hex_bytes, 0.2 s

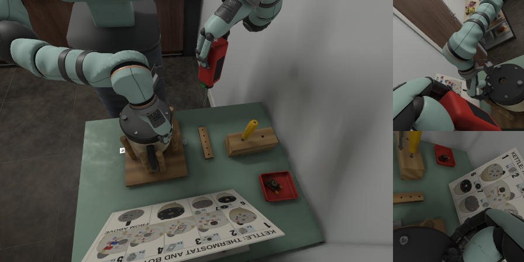R -69 473 267, -20 95 24, 66 31 -68, 21, tips 13 22 104, 18 55 105, 3 55 105. L 55 271 343, 1 100 2, 69 -2 72, 36, tips 11 -12 104, 19 -60 105, 4 -60 105. Base. Camera 693, 7 87 50, 100 -8 0

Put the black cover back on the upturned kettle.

8087FA818800800800ED0800800800800800800800800800800800800800800800BEC800800800800800800800800800800800800
